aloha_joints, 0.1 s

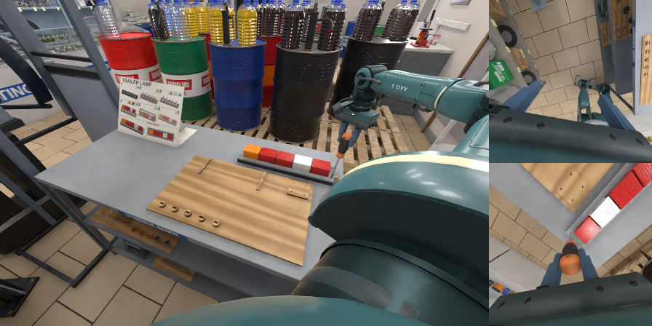R joints 49 99 -57 72 -83 84 -108, 295 -685 211, -1 -1 -100, 99 -12 -1, 31. L joints 144 61 -115 92 117 -112 31, 401 360 463, 0 -1 -100, 0 -100 1, 110. Torso joints 405. Base. Head -40 40. Camera 94 -55 583, 58 -49 -65, -64 -77 0
[2.507, 1.059, -2.002, 1.612, 2.041, -1.947, 0.546, 1.00, 0.849, 1.722, -1.000, 1.260, -1.443, 1.468, -1.887, 0.28, 0.405, 0.000, 0.000, 0.000, -0.700, 0.702]

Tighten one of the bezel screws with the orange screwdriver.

[2.506, 1.059, -2.002, 1.612, 2.041, -1.946, 0.546, 1.00, 0.842, 1.720, -1.012, 1.259, -1.438, 1.449, -1.890, 0.19, 0.406, 0.000, 0.000, 0.000, -0.699, 0.702]
